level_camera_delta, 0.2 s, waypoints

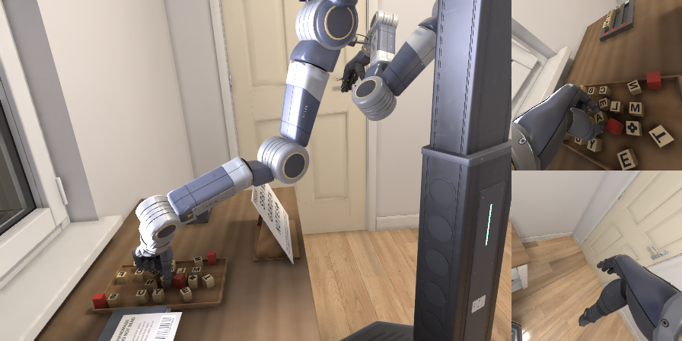R 327 216 1304, 0 100 0, -46 0 89, 96, tips 15 -12 123, 21 106 124, 4 106 125, -13 107 122, -28 104 102. L -273 520 744, 0 100 0, 56 -1 -83, 6, tips 15 -30 124, 16 -60 125, 7 -43 72, -10 -40 64, -21 -39 58. Base. Camera 550, -4 34 94, 99 10 0

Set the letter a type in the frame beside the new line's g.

R500500500500500500500 L501480501500498501494t502484495i502514495m500500497r500500497l501499497 B500500500
